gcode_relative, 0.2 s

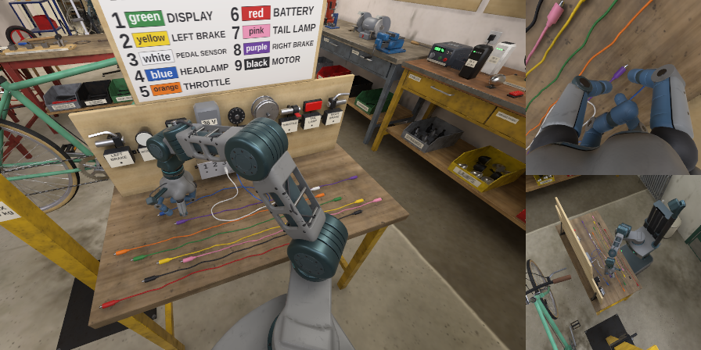R 553 149 72, 0 7 -100, 99 -11 0, 13, tips 0 -16 157, 45 0 157, 0 16 157, 23 0 98. Base. Head -27 43. Camera 14 125 671, 64 -34 -69, -46 -89 0

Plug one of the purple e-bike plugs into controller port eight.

G91 G1 X-0.1 Y1.8 Z-18.9 A-0.1 B0.2 C0.6 S12.6
